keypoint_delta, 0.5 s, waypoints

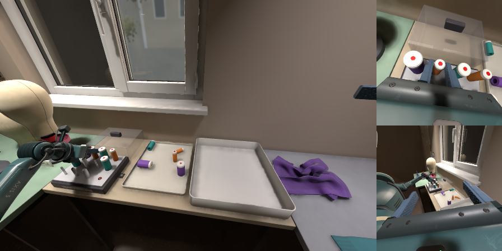R 251 63 143, -87 7 49, 48 -17 86, 110. L -456 402 461, 9 65 76, 99 1 -13, 28. Base. Camera 492, 0 50 87, 100 0 0

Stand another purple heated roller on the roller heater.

R500500500 L498419503506513486508507496 B500500500
